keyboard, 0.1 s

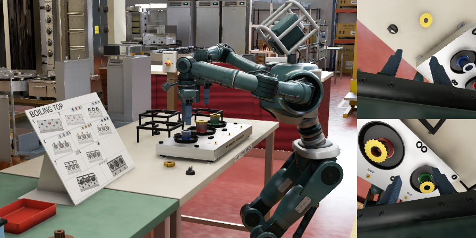R 110 356 2370, 0 100 0, -49 0 87, 65. L 31 359 1899, 1 100 0, -19 0 98, 58. Base. Camera 1362, 0 18 98, 100 0 0

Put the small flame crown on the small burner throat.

R> d1 w24 e3 L> a14 f16 w2 q1
